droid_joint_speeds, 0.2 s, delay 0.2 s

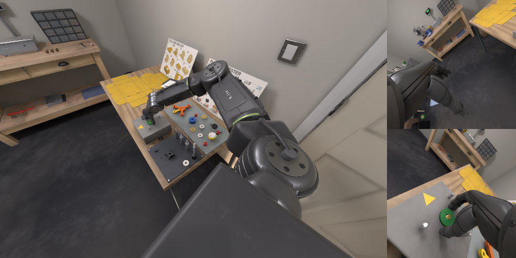R joints 93 44 -123 78 64 -32 57, 643 -285 64, 0 1 -100, 100 -1 0, 49, tips 13 8 105, 20 68 105, 5 72 105, -8 34 55, -18 33 49. L joints 137 54 -119 118 85 -68 64, 501 202 342, 0 0 -100, -100 0 0, 81, tips 13 10 103, 18 -89 104, 3 -90 105, -11 -90 102, -24 -88 86. Torso joints 732. Base. Head -48 49. Camera 106 -58 592, 44 -49 -75, -74 -67 0

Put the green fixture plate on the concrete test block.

[0.11, 0.10, 0.00, 0.15, 0.09, -0.08, -0.08, 0.75, -0.002, -0.008, 0.002, -0.002, -0.019, 0.001, 0.000, -0.006, -0.001, 0.000, 0.000, -0.007, -0.002, 0.000, -0.009, 0.00, 0.00, 0.00, 0.00, 0.00, 0.00, 0.00, 0.00, 0.000, 0.000, 0.000, 0.000, 0.000, 0.000, 0.000, 0.000, 0.000, 0.000, 0.000, 0.000, 0.000, 0.000, 0.000, 0.000, 0.000, 0.000, 0.00, 0.00, 0.00]
